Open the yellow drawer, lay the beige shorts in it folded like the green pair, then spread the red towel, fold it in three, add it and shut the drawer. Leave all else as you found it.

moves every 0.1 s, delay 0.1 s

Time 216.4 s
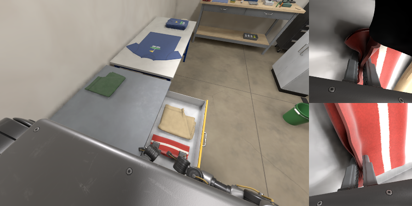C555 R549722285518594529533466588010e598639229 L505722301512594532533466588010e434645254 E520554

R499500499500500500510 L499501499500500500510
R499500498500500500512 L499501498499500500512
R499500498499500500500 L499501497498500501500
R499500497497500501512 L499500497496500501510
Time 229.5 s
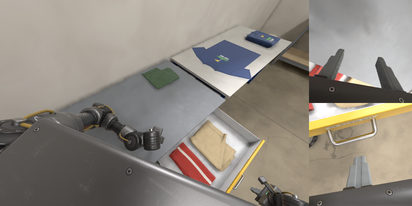C555 R641699242504597525579481559000e653580190 L508669308515591540532458585062e432623318 E520554

R503521502507501504500
R502520502507501502500
R500519503507501501500
R499517503507501501500
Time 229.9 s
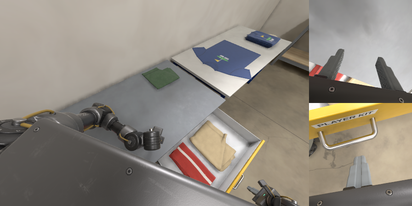C555 R643708243500594534580479556000e650587189 L508669308515591540532458585062e432623319 E520554

R498516503507501501500
R498516504507502500500
R498516505507502500500
R497515505507501501500
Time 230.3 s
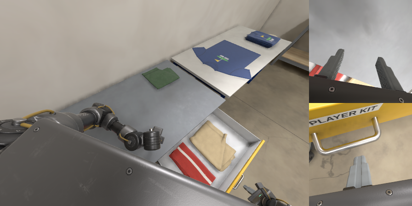C555 R642715245499590543581475552000e646595189 L508669308515591540532458585062e432623319 E520554

R497512505506501501500
hold
hold
hold
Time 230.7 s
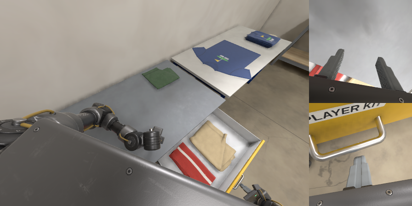C555 R641720247499586550583472549000e642601188 L508669308515591540532458585062e432623319 E520554

hold
R498500503
R495501506
R494501508
R494500508
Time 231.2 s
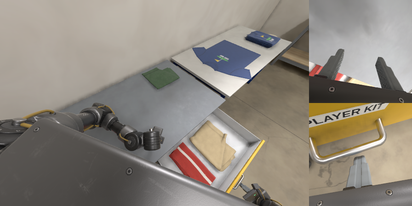C555 R640720248499586550583472549000e642601189 L508669308515591540532458585062e432623319 E520554

R493500509
R492500509
R491500511
R489500513
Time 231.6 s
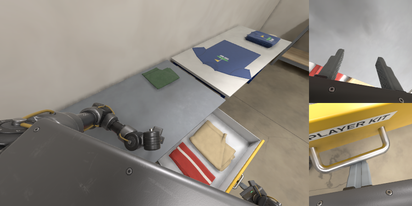C555 R638720251499586550582472549000e642603190 L508669308515591540532458585062e432623319 E520554

R488500514
R488500514
R487499515
R487499516
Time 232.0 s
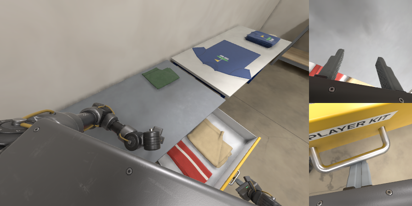C555 R634720256499586550582472549000e641604192 L508669308515591540532458585062e432623319 E520554

R486499517e498506509
R486499518e498506510
R485499518e498506509
R485499518
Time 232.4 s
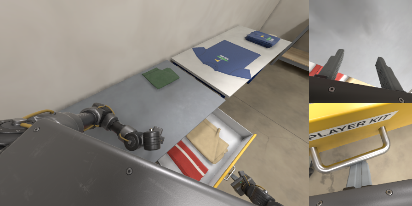C555 R629720262499587550582472549000e640607195 L508669308515591540532458585062e432623319 E520554

R485499519
R484499519
R484499520
R483499521
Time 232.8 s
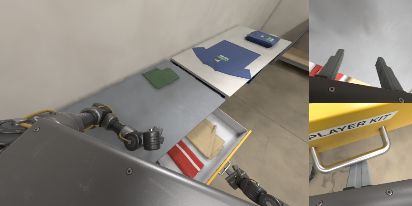C555 R623720269500587550582472549000e638610198 L508669308515591540532458585062e432623319 E520554

R482498522
R481498523
R481498523
R482498522
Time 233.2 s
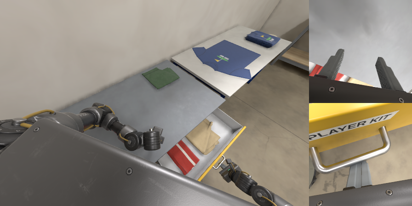C555 R617720277500587550582472549000e636614202 L508669308515591540532458585062e432623319 E520554

R488498515
hold
hold
hold
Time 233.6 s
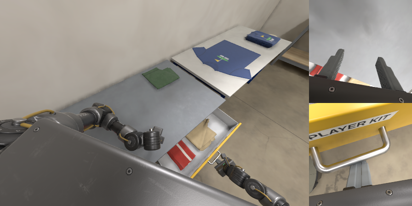C555 R612720283499587550582472549000e634617206 L508669308515591540532458585062e432623318 E520554

R493500509
R486500518
R480500525
R480500524
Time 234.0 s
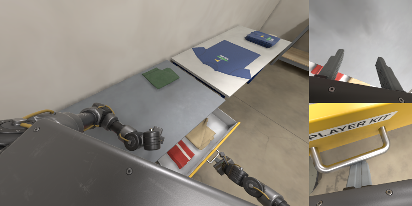C555 R610720286499586550582472549000e632618208 L508669308515591540532458585062e432623319 E520554

R481499522
R482499522
R483499521e492507517
R483499521e491507517
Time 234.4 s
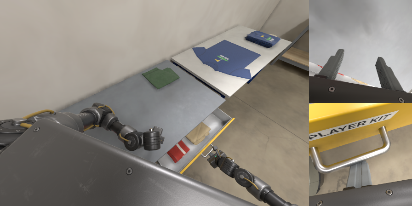C555 R603720295499587550582472549000e628622214 L508669308515591540532458585062e432623319 E520554

R484499520e491506515
R484499519e490507514
R485499518e491506513
R486499517e491506513
